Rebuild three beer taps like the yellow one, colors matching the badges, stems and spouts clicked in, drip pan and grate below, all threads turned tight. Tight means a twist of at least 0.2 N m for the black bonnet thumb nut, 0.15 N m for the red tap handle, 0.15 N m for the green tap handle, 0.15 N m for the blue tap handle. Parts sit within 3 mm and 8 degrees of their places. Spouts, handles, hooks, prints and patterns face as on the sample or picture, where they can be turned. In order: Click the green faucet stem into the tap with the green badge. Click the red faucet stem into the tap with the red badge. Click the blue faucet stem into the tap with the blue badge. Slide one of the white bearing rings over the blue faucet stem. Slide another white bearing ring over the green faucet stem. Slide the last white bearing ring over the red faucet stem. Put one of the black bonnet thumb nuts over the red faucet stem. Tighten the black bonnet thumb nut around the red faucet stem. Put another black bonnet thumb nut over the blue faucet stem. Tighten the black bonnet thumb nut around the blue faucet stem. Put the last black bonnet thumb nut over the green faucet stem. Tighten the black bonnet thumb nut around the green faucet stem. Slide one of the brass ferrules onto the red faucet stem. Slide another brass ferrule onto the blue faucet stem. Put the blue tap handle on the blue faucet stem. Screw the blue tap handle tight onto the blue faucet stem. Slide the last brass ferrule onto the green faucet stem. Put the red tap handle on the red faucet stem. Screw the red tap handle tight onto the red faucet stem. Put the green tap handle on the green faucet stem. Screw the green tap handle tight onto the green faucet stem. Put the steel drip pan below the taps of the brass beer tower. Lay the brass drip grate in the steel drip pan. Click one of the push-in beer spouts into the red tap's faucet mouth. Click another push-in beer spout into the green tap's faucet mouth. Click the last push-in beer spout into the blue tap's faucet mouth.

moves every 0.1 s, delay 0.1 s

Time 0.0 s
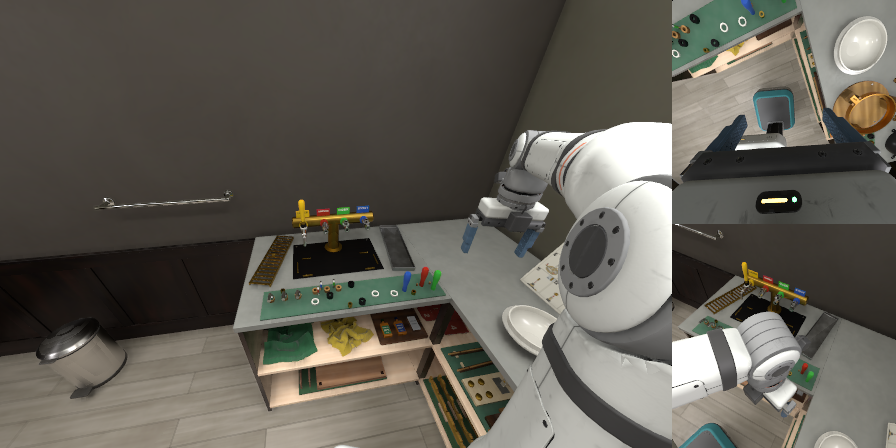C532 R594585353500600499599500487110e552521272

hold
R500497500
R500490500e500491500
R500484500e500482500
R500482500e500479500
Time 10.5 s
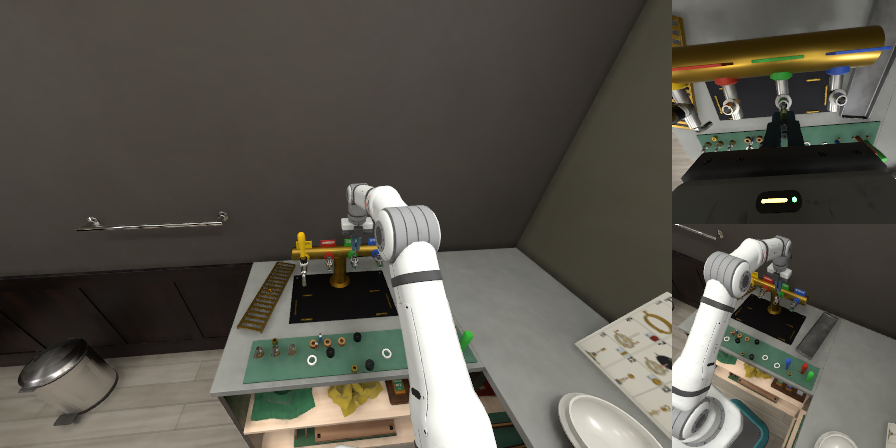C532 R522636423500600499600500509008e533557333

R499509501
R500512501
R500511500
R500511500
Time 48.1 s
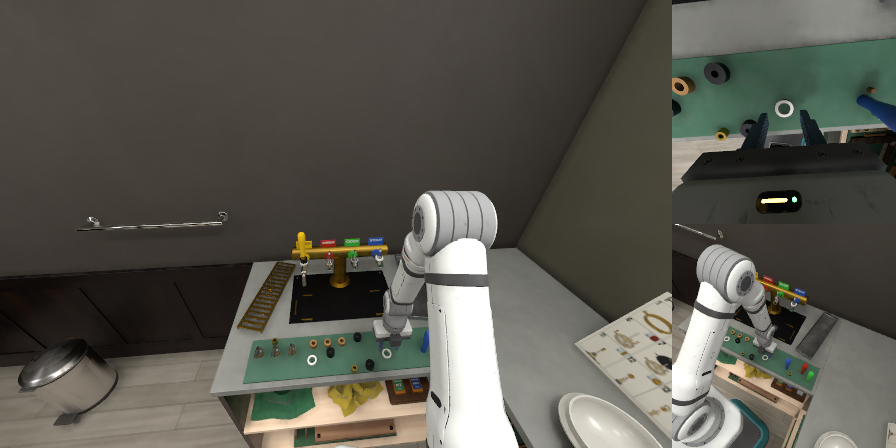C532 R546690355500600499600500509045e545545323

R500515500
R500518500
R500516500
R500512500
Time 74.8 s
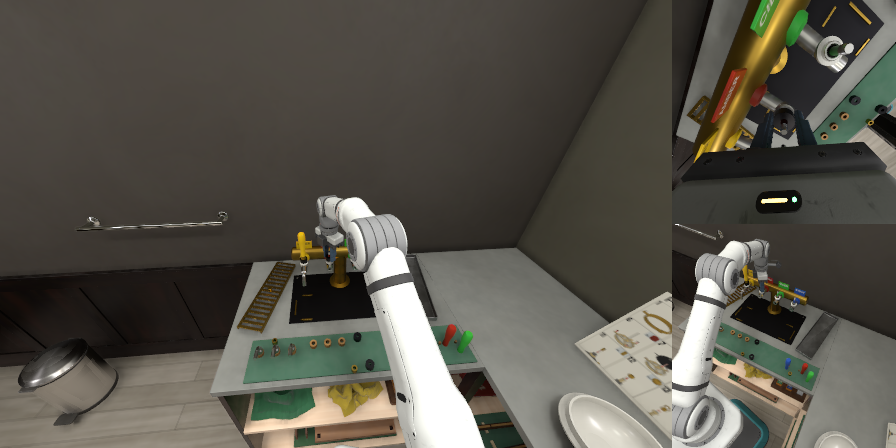C532 R496647421500600500568500427037e520563336

R500499499500498500500
R500500499500481500500
R499501498500459500500
R499502499500447500500
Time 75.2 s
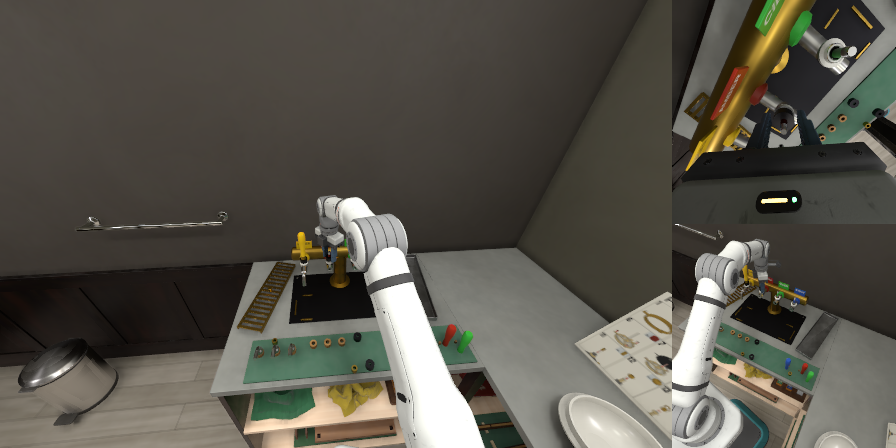C532 R496647421500600500576500435036e520563335

R500500499500444500500
R500499500500444500500
R500499500500443500500
R500500500500443500500
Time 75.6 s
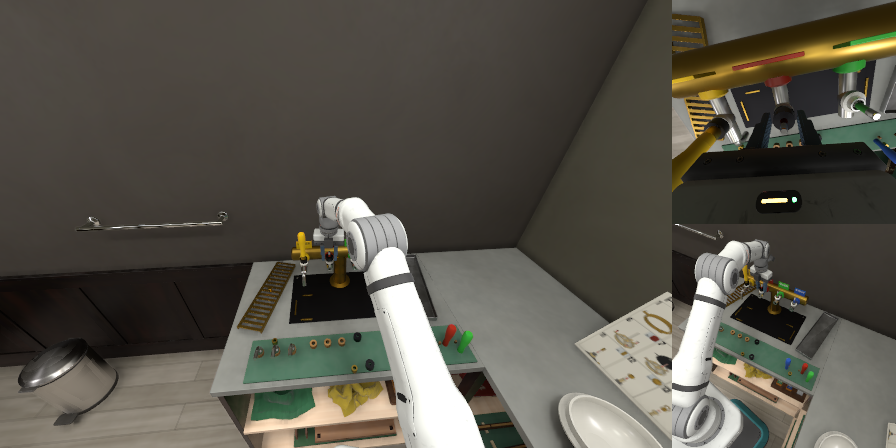C532 R496647421500600500600500509036e520563335

R500500500500444500500
R500499500500444500500
R500499500500443499500
R500500500500443499500
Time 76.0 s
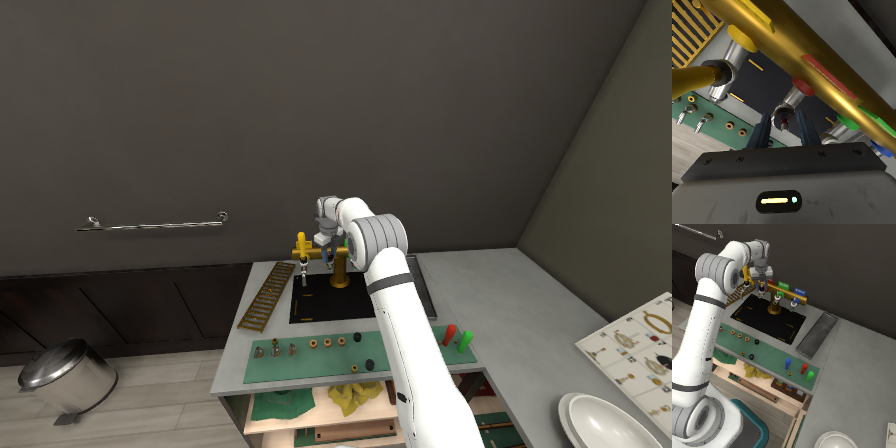C532 R496647421500600499552501586036e520563335

R500500499500444500500
R500499499500444500500
R501499500500443500500
R500500500500443500500
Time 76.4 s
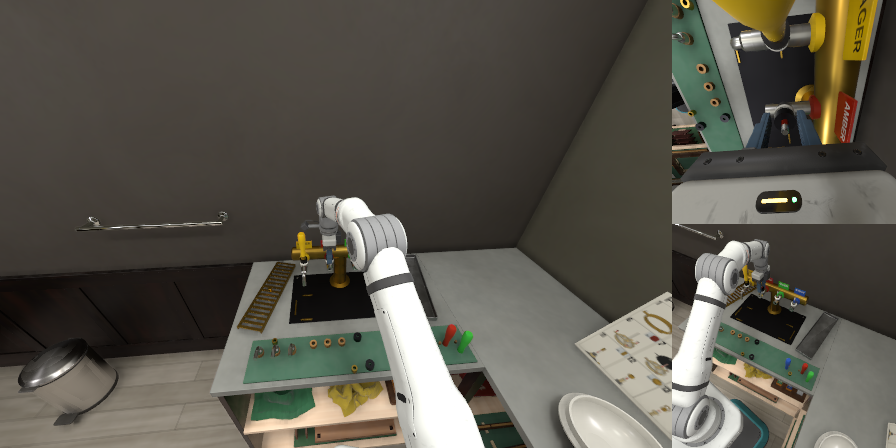C532 R496647421501600499482501598036e520563335

R500500500500444500500
R500499500500444500500
R500499500500445500463
R500500500500462500500
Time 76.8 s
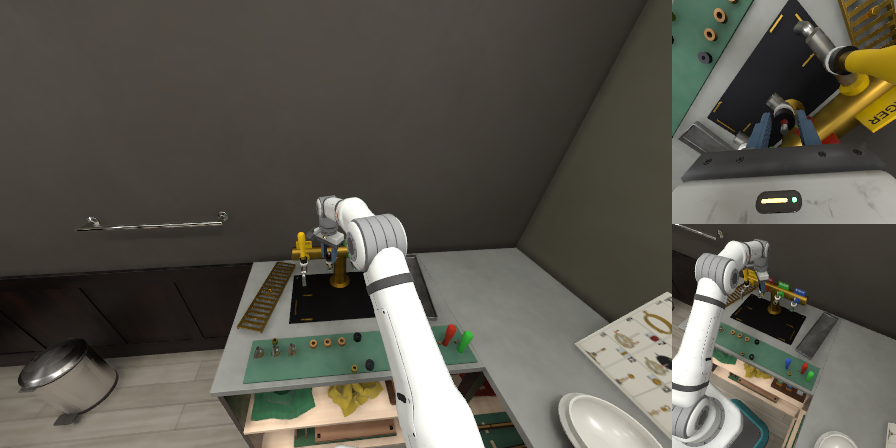C532 R496647421501600499415501553036e520563335

R500500500500484500500
hold
hold
hold
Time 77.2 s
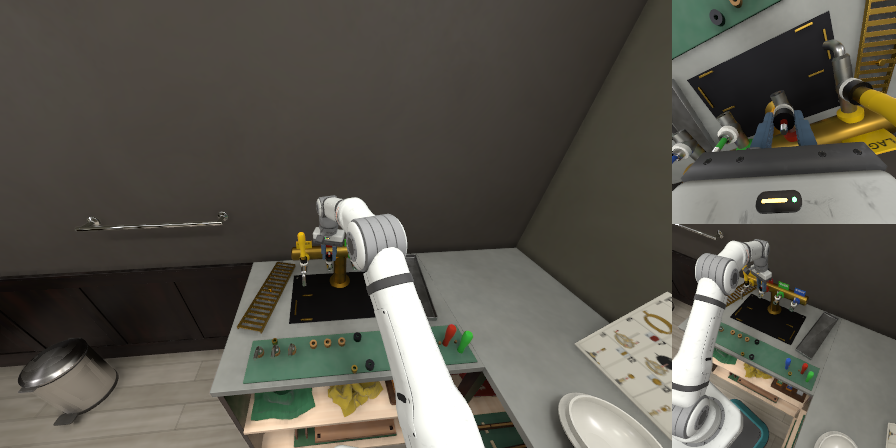C532 R496647421501600499402501521029e520563335

R500499499500501500500
R500499499500519500500
R500499499500541500500
R500499499500553500500
R500499499500556500500
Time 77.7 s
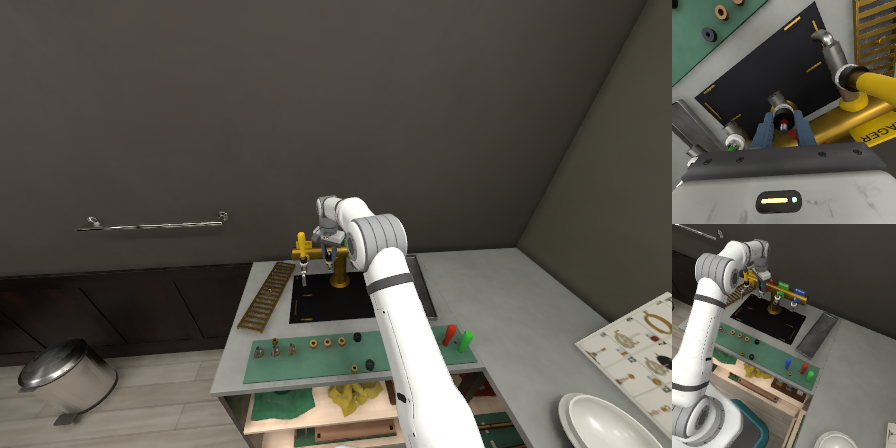C532 R496647421501600499412501548028e520563335

R500499499500557500500
R500499499500557500500
R501499499500556500500
R501499499500556500500
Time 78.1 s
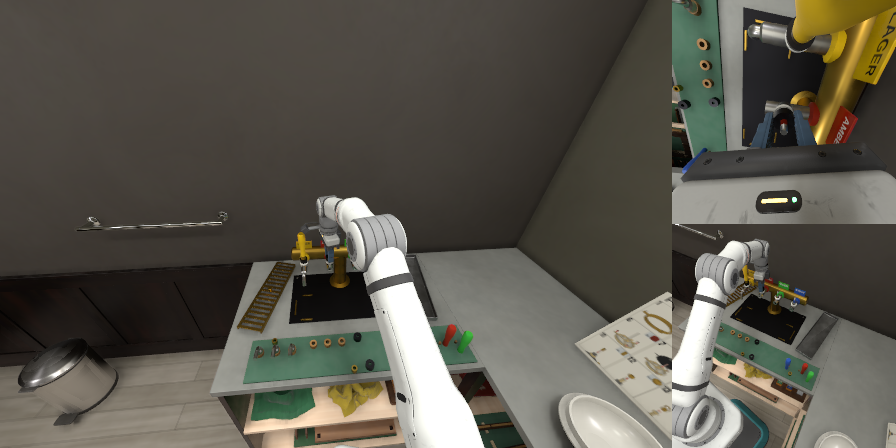C532 R496647421500600499476501597028e520563335

R501500499500557500500
R501500499500557500500
R501500499500557500500
R501500498500556500500
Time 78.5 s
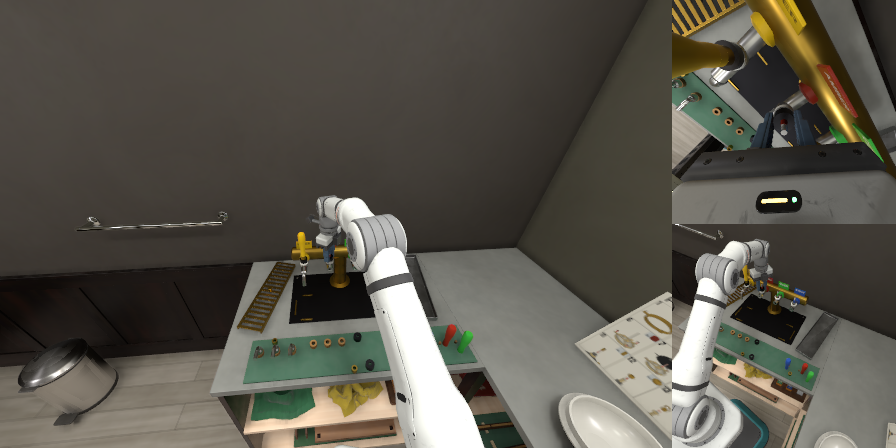C532 R496647421500600499556501583028e520563335

R500499498500544500500
R500499498500529500500
R500499498500521500500
R500499498500519500500
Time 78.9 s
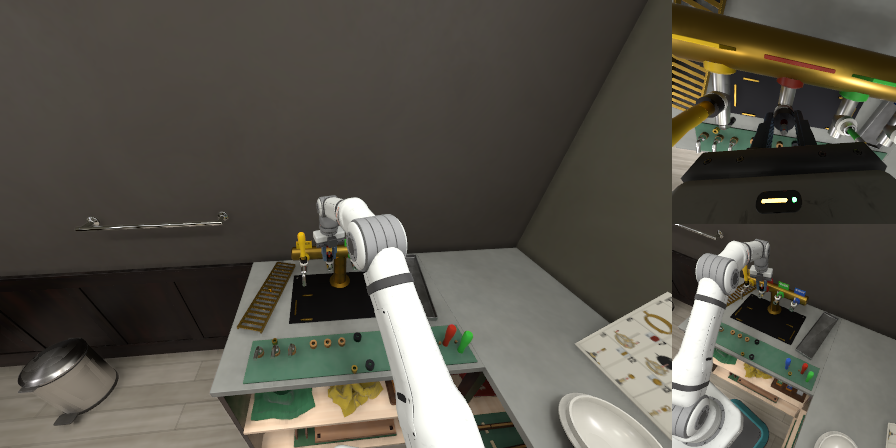C532 R496647421500600499596500529028e520563335

R500499498500518500500
R500499498500519500500
R500499498500531500500
R500499498500546500500
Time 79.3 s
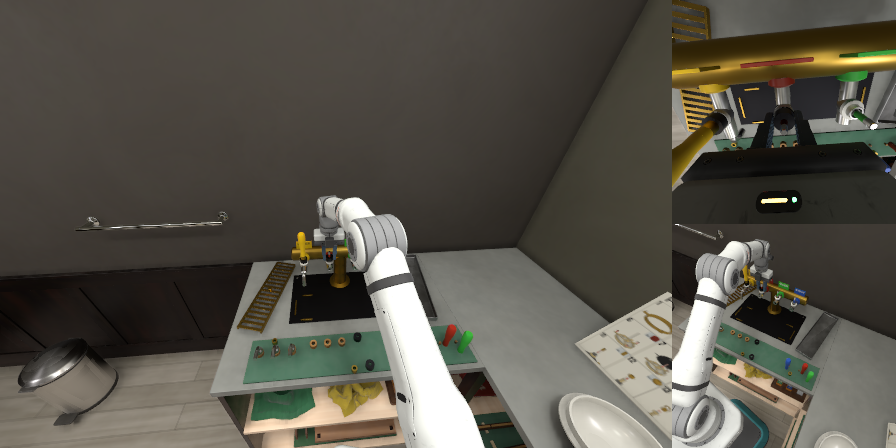C532 R496647421500600499600500500028e520563335

R500499498500554500500
R500499498500555500500
R500499498500538500500
R500499498500516500500
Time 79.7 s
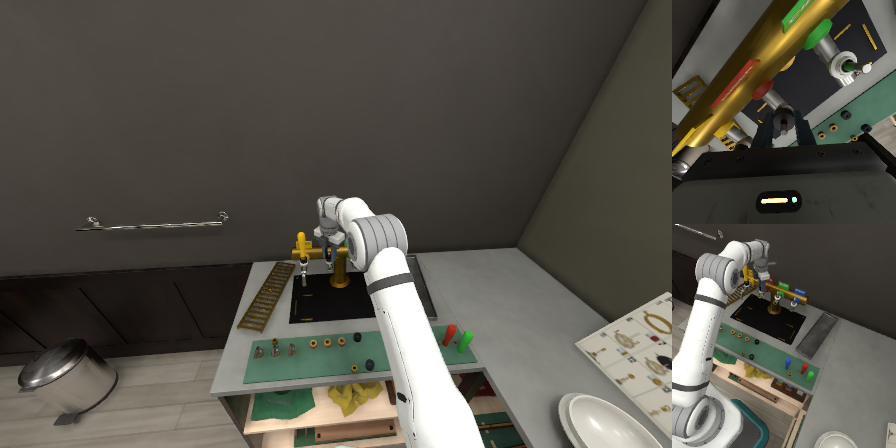C532 R496647421500600500578500437028e520563335

hold
hold
R500499499500500500500
hold
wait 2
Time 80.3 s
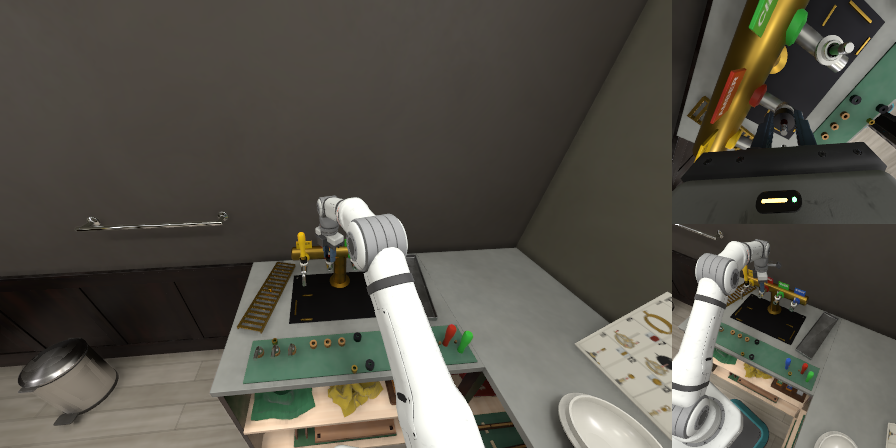C532 R496647421500600500567500426028e520563335

R500499499500500500500
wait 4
R500499499500500500510
R500499499500500500508
hold
hold
R500500500
hold
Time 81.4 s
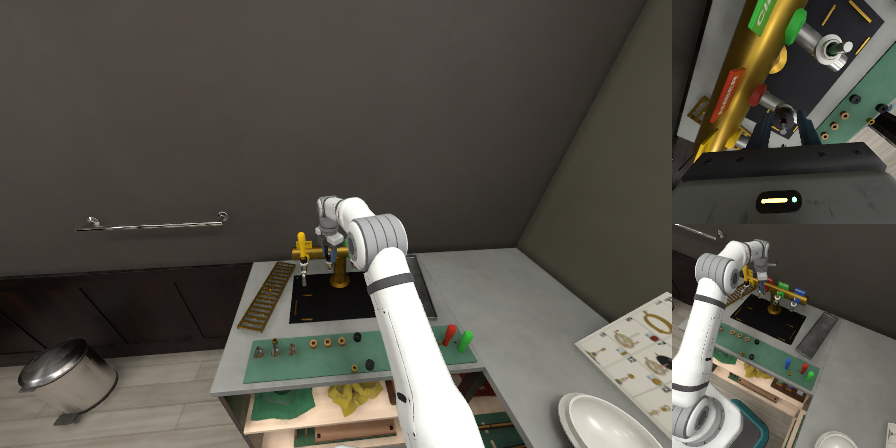C532 R496647421500600500567500426036e520563335

R500500500500489500500
R500500499500467500500
R500500499500450500500
R500499499500444500500
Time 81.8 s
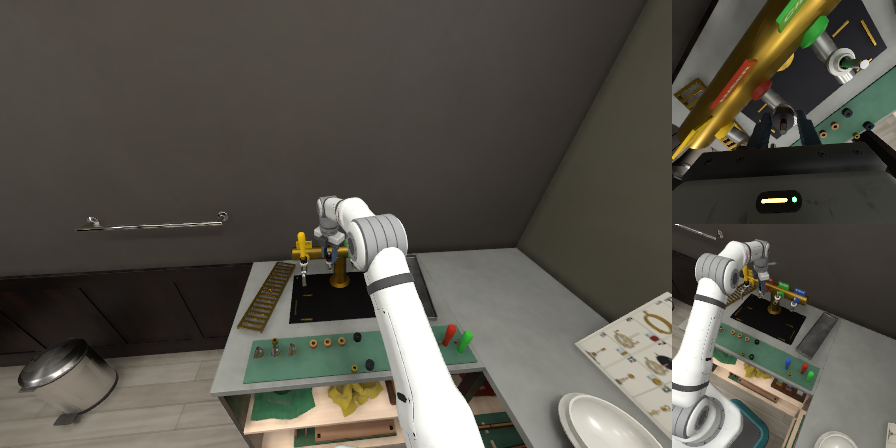C532 R496647421500600499587500451036e520563335

R500499500500443500500
R500500500500443500500
R500500500500443500500
R500500500500444500500
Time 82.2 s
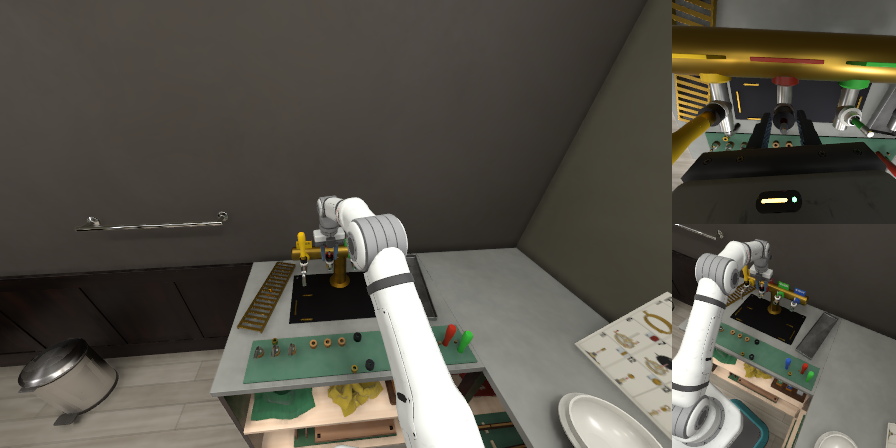C532 R496647421500600499595500532036e520563335

R500499500500444500500
R500500500500443500500
R500500499500443500500
R500500499500444500500
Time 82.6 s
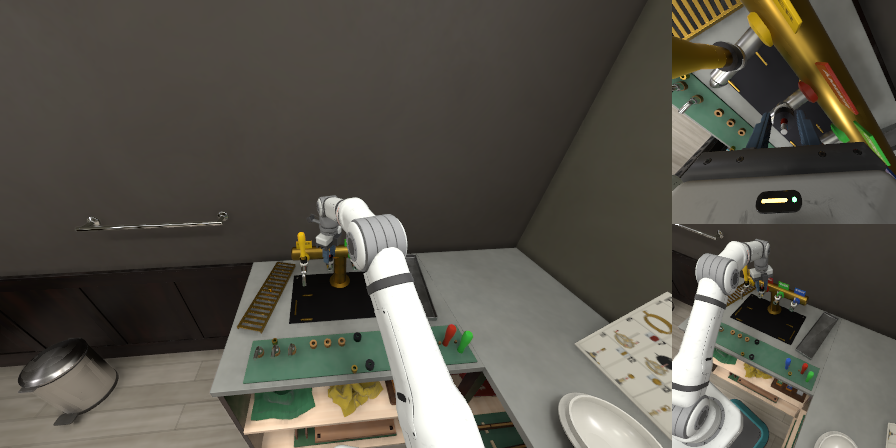C532 R496647421500600499531501595036e520563336

R500499500501444500500
R500499500501443500500
R500499500500443500500
R500500500500444500500
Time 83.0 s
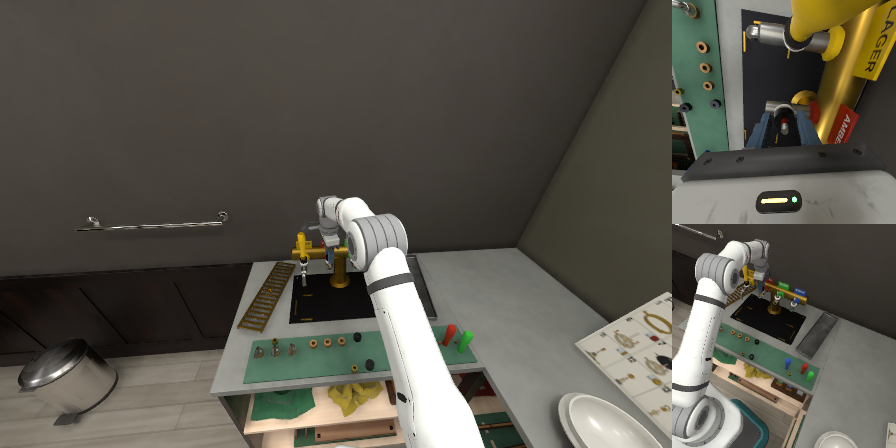C532 R496647421500600499459501591036e520563335

R500500500500444500500
R500500499500443500500
R500499500500454500464
R500500500500476500500
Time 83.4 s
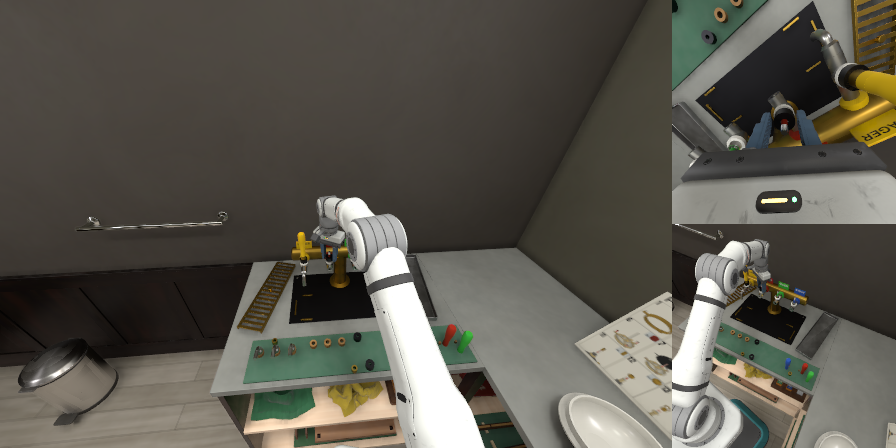C532 R496647421500600499406501533036e520563336

R500500500500493500500
hold
hold
hold
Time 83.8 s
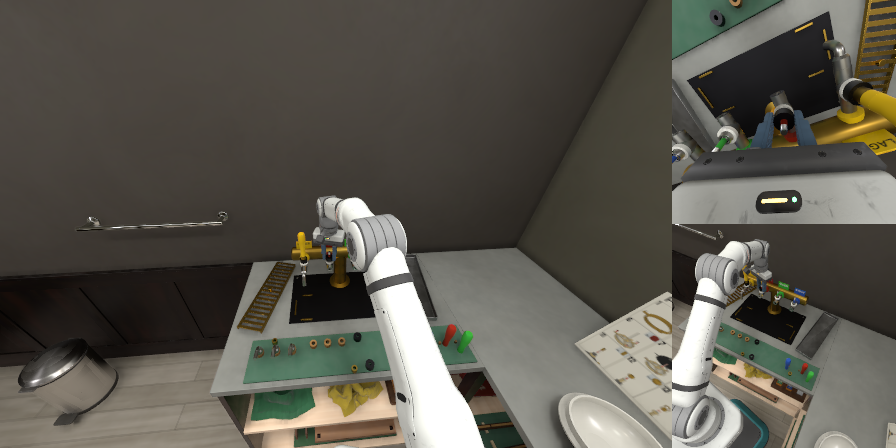C532 R496647421500600499402501521028e520563336

R500499500500510500500
R500499500500532500500
R500499500500550500500
R500499500500556500500
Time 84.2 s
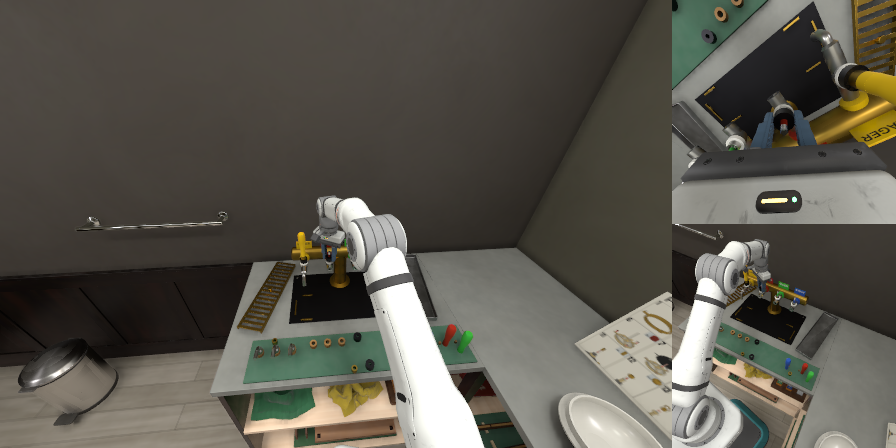C532 R496647421500600499419501558028e520563336

R500499499500556500500
R501499499500556500500
R501499499500557500500
R501499499500557500500
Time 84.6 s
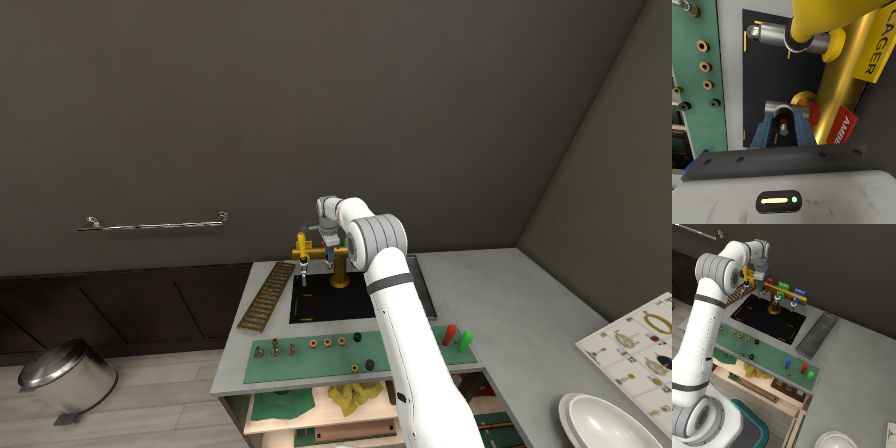C532 R496647421500600499488501599028e521563335

R501499499500557500500
R501499499500557500500
R501499499500556500500
R501499498500556500500
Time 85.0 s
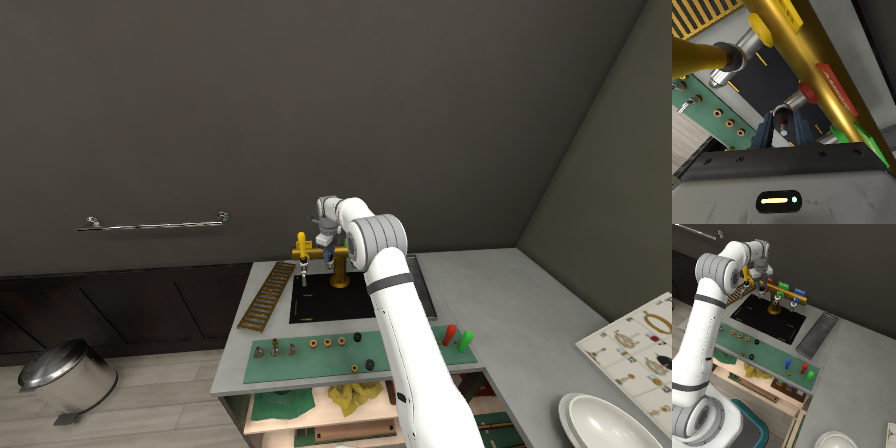C532 R496647421500600499558501582028e520563335

R501499498500550500500
R500499498500535500500
R500499498500524500500
R500499498500519500500
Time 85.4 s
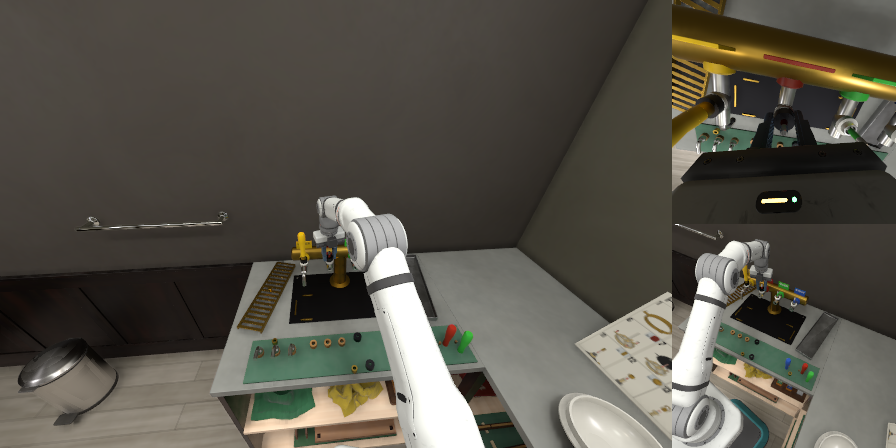C532 R496647421500600500595500532028e520563335

R500499498500518500500
R500499498500519500500
R500499498500526500500
R500499498499540500500
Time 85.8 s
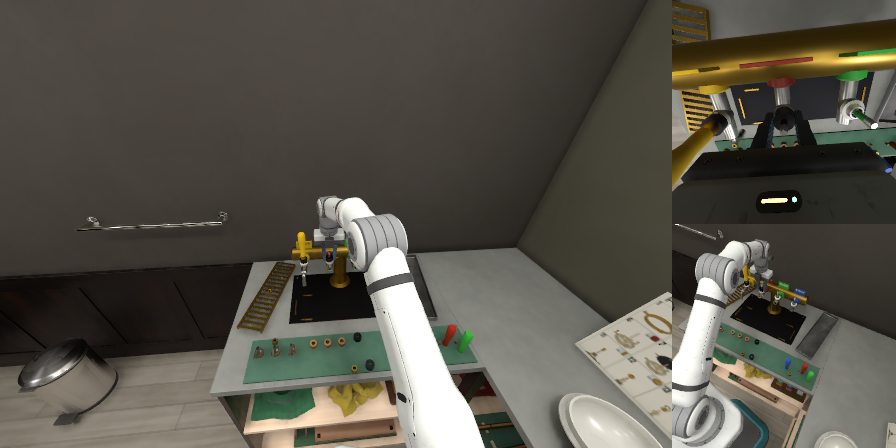C532 R496647421500600500600500503028e520563335

R500499498499551500500
R500499498500556500500
R500499498500546500500
R500499498499524500500
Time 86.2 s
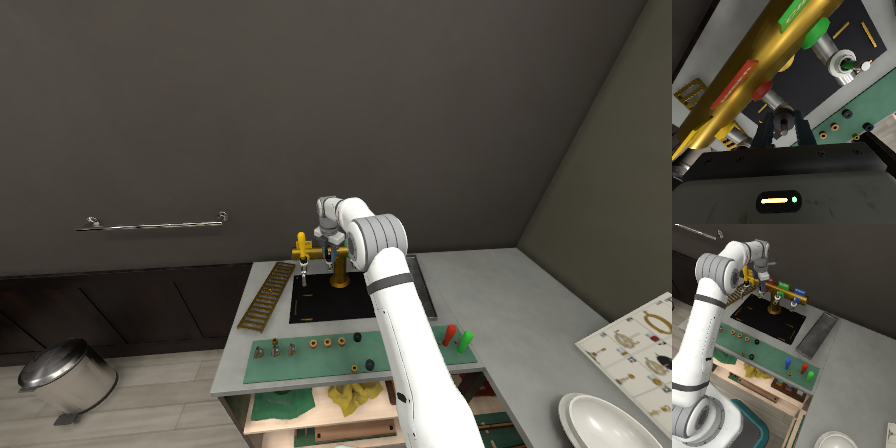C532 R496648421500600500573500431028e520563335

hold
hold
R500499499500500500500
hold
hold
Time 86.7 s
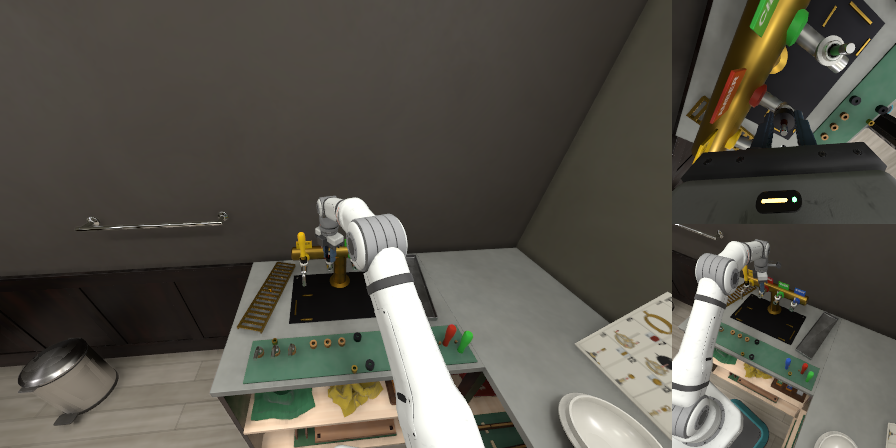C532 R496648421500600500568500427028e520563335

hold
R500499499500500500500
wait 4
R500499499500500500510
R500499499500500500508
hold
R500500500
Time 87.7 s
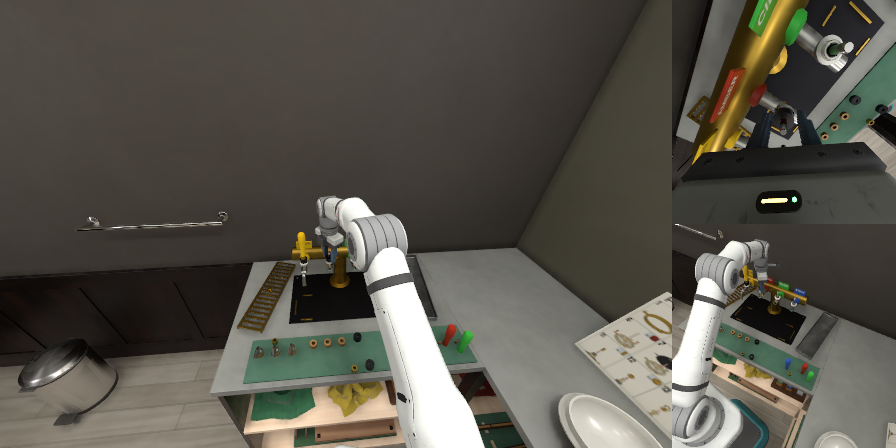C532 R496647421500600500568500426036e520563335

R500500500500487500500
R500500499500465500500
R500500499499449500500
R500500500499444500500
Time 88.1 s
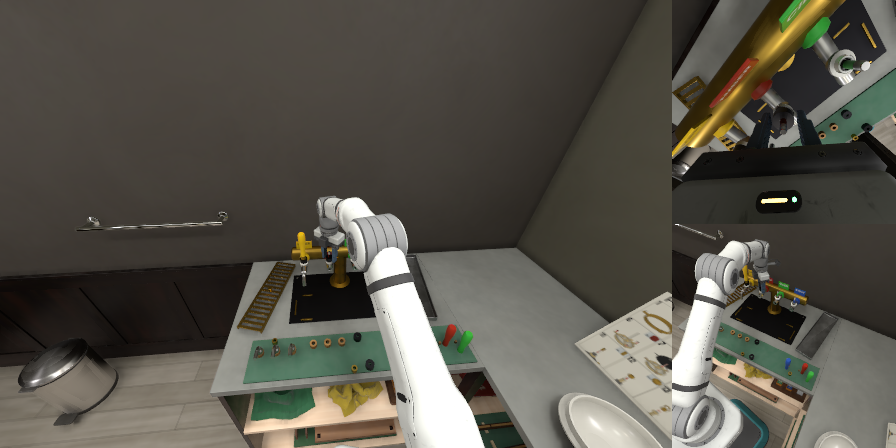C532 R496647421500600499593500462036e520563336

R500500500500443500500
R500499499500443500500
R500499499500444500500
R500500500500444500500
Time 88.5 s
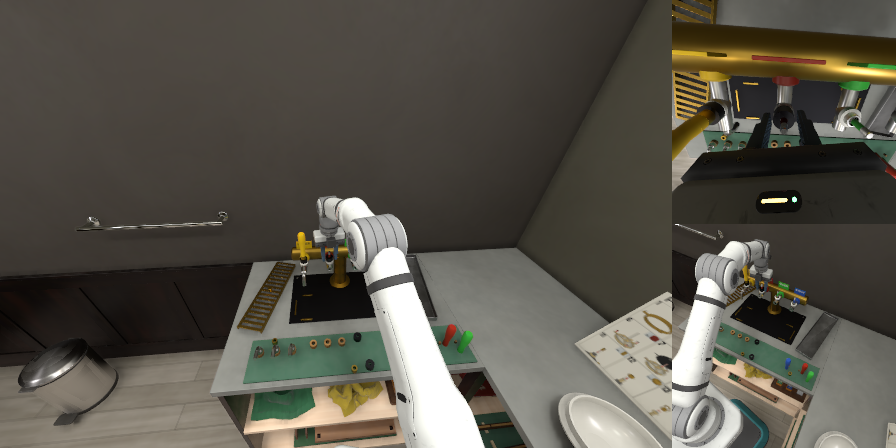C532 R496647421500600499594500534036e520563336

R500500500500443500500
R500499500500443500500
R500499500500444500500
R500500500500444500500
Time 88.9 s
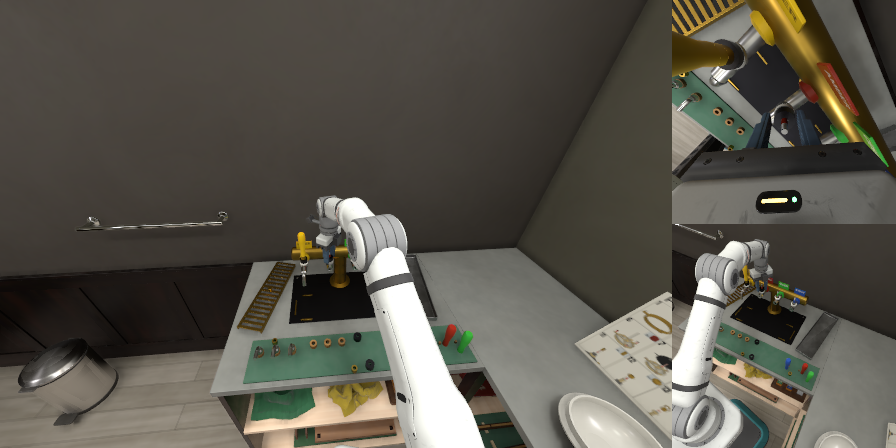C532 R496647421500600499538501592036e520563336

R500500500500443500500
R500500499500443500500
R500500499500444500500
R500499500500444500500
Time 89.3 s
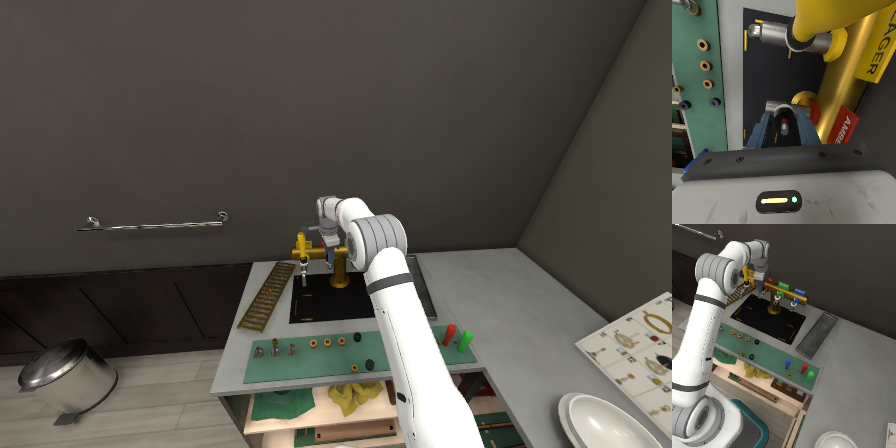C532 R496647421500600499457501591036e520563336

R500499500500443500500
R500500500500443500500
R500500500500456500464
R500500500500478500500
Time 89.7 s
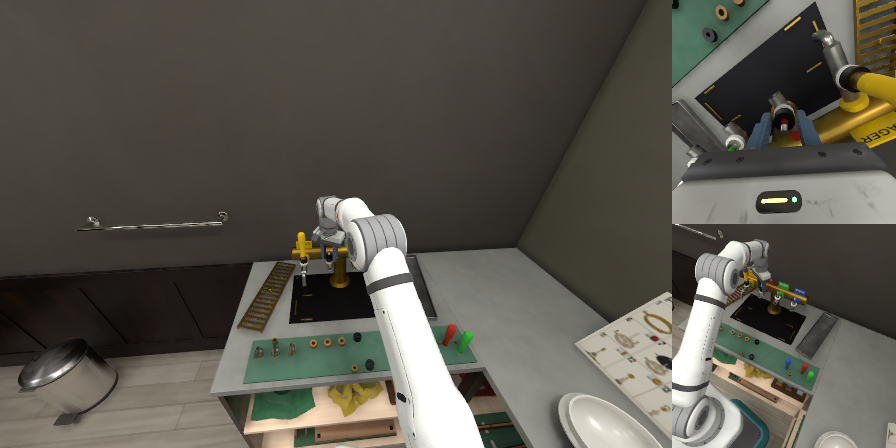C532 R496647421501600499405501531036e520563335

hold
hold
hold
hold
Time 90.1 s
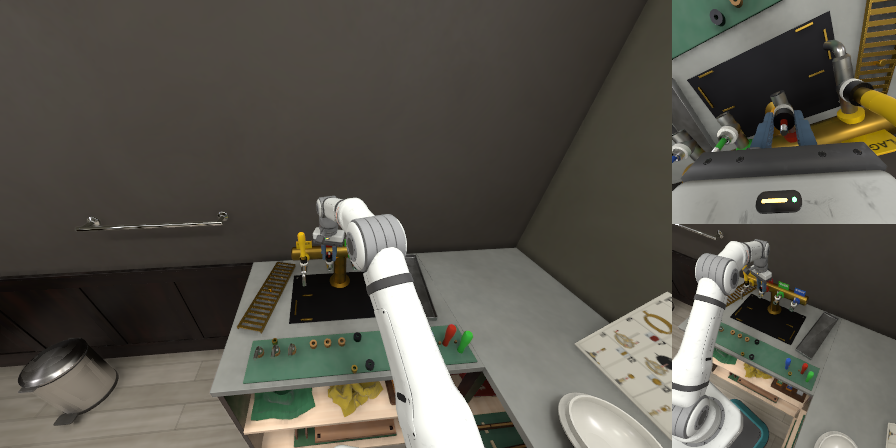C532 R496647421501600499402501520028e520563336

R500499500500513500500
R500499500500535500500
R500499500500550500500
R500499500500556500500
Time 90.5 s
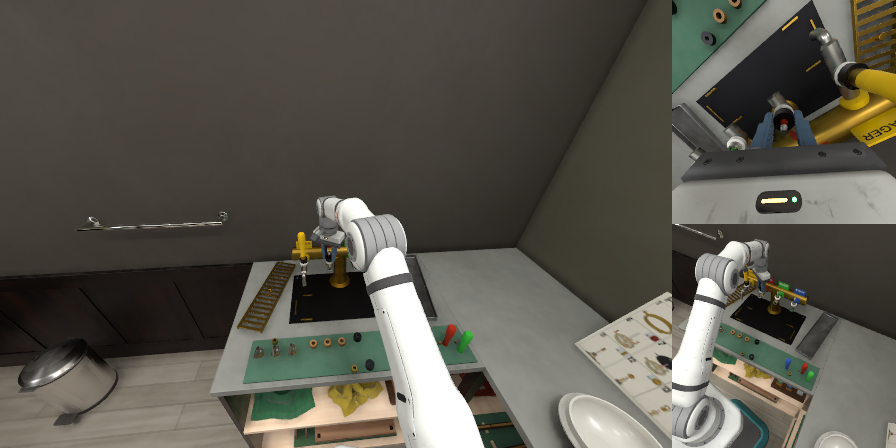C532 R496647421501600499414501551028e520563336

R500499499500557500500
R501499499501557500500
R501499499500556500500
R501499499500556500500
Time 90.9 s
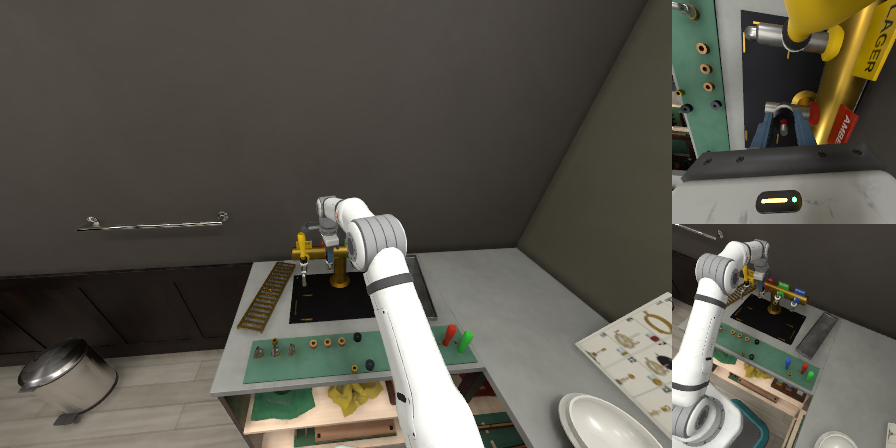C532 R496647421500600499480501598028e520563335

R501499499501557500500
R501499499501557500500
R501499499500548500500
R501499498500533500500
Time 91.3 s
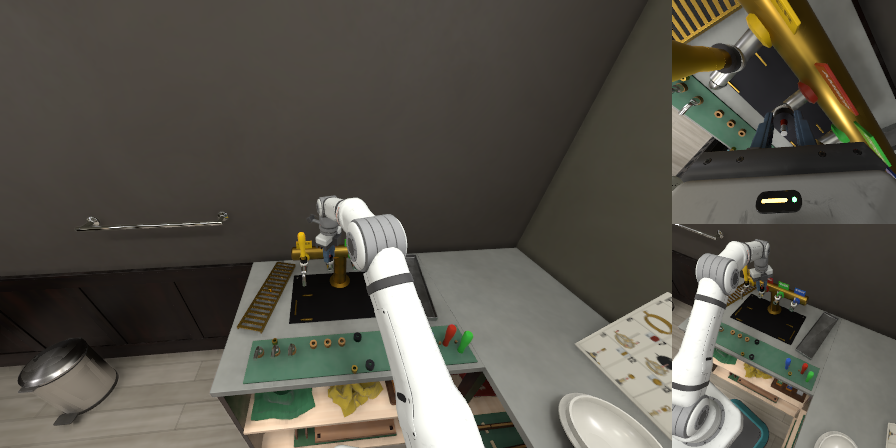C532 R496648421500600499564501577028e520563336

R501499498500523499500
R501499498500519499500
R501499498500519499500
R500499498500519499500
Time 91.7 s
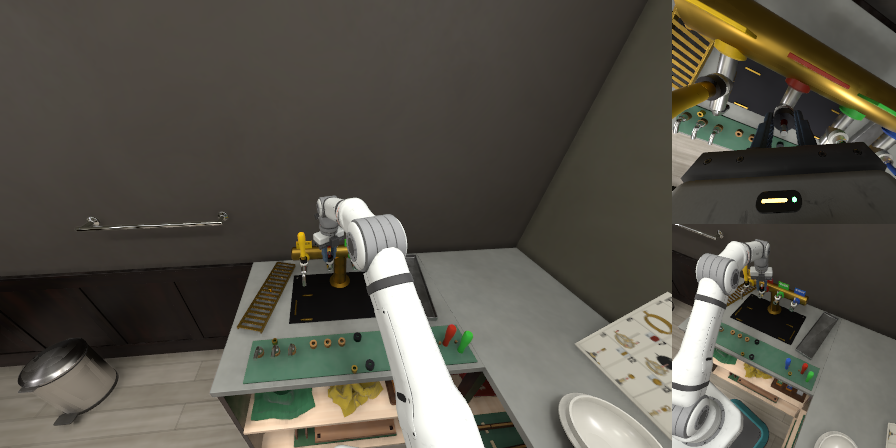C532 R496648421500600499583501556028e520563335

R500499498500527499500
R500499498500541499500
R500499498500552499500
R500499498500556499500
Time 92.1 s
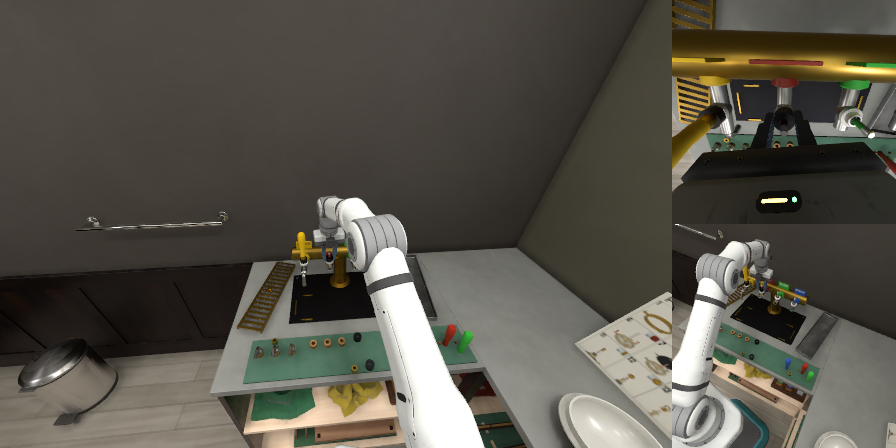C532 R496648421500600499600500500028e520563335

R500499498500556499500
R500499498500556499500
R500499498500544499500
R499499498500522499500
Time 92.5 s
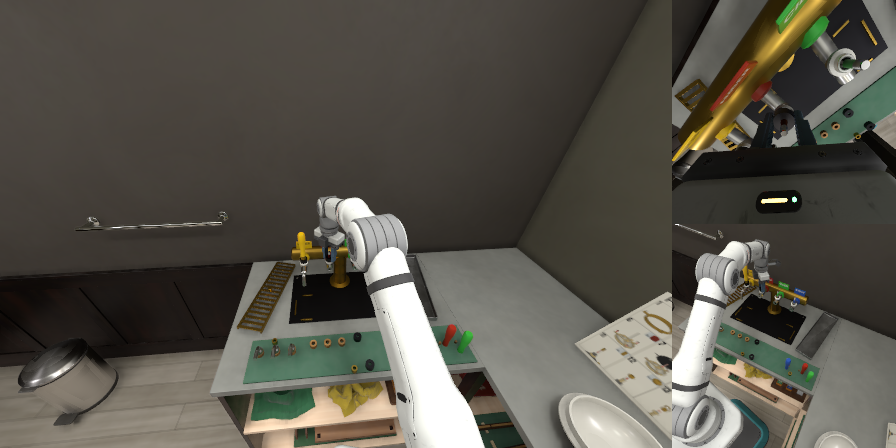C532 R496648421500600500576500435028e520563335

hold
hold
R500499499500500500500
hold
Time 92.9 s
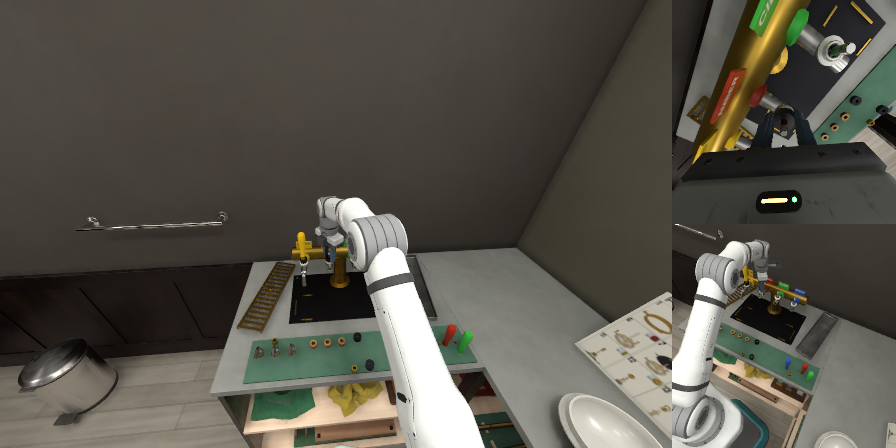C532 R496648421500600500568500427028e520563335

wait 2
R500499499500499500510
R500499499500500500508
R500499499500500500500
hold
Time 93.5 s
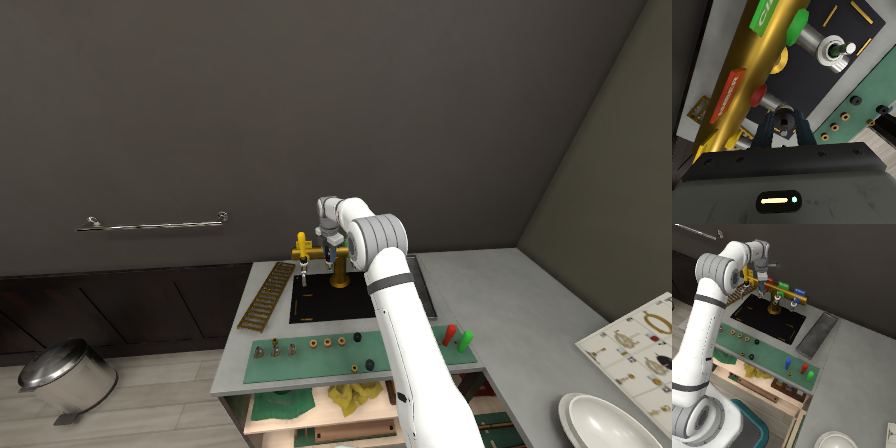C532 R496648421500600500568500427030e521563335

R500500500500498500500
R500500500499481499500
R500500499499459499500
R499500499500447500500
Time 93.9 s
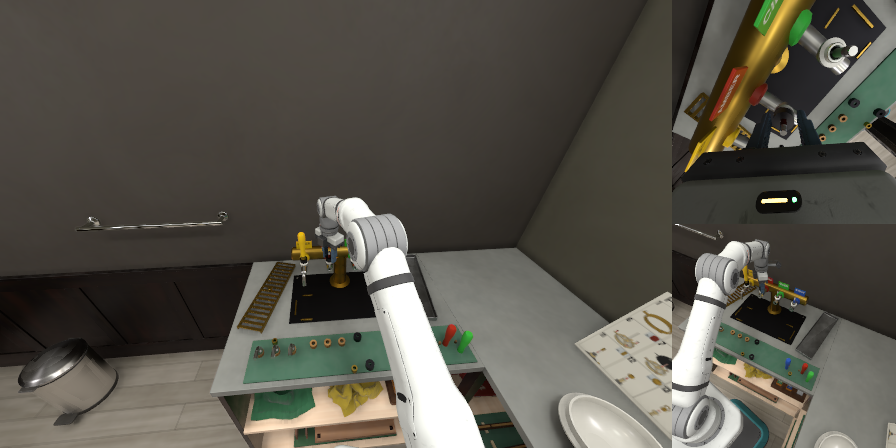C532 R496647421500600499575499434036e520563336

R500500499500444500500
R500499499500443500500
R500500500500443500500
R500500500500444500500
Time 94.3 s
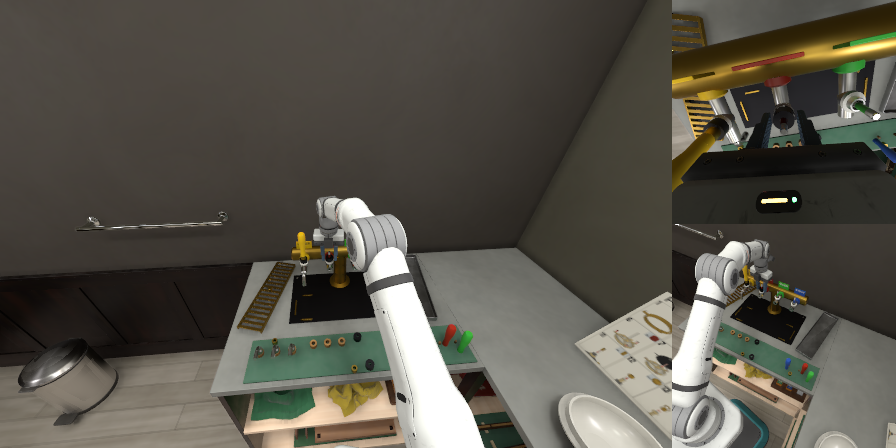C532 R496648421501600499600500509036e520563335

R500500500500444500500
R500499500500443500500
R500499500500443500500
R500500500500444500500
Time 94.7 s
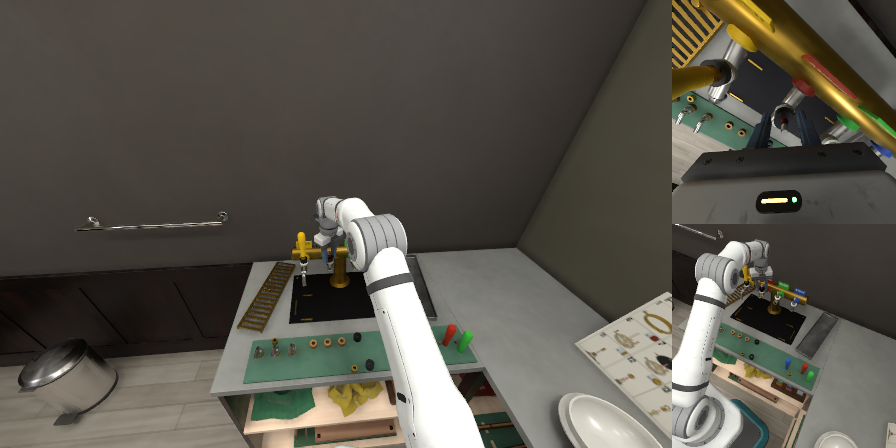C532 R496648421500600499560500580036e520563335

R500500500500444500500
R500500500500443500500
R500499499500443500500
R500500499500444500500
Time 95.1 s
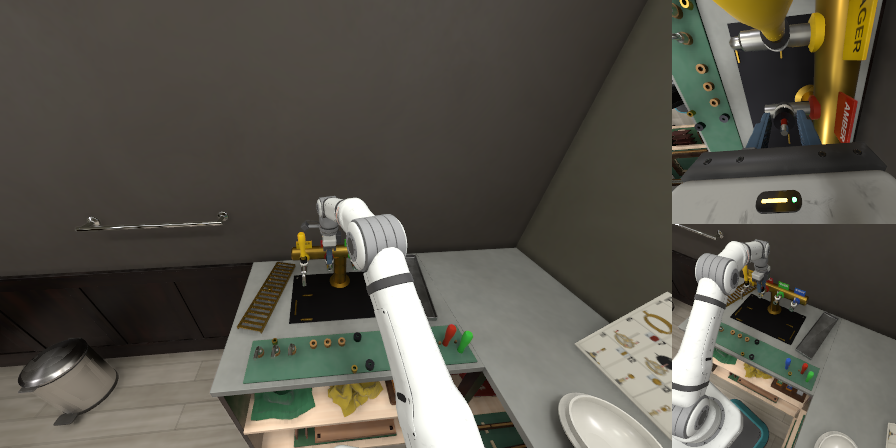C532 R496648421500600499481501598036e520563336

R500500500500444500500
R500500500500443500500
R500499500500445500464
R500499500500462500500
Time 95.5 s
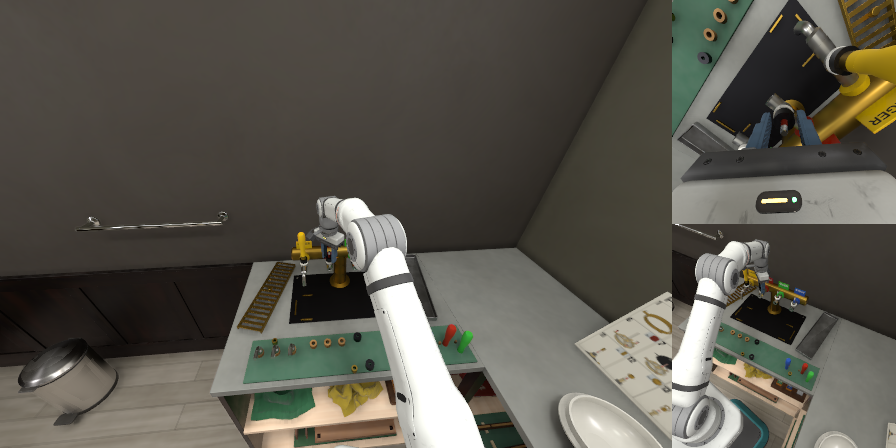C532 R496648421500600499415501552036e520563336

R500500500500484500500
hold
R500500500500502500500
R500500500500519500500
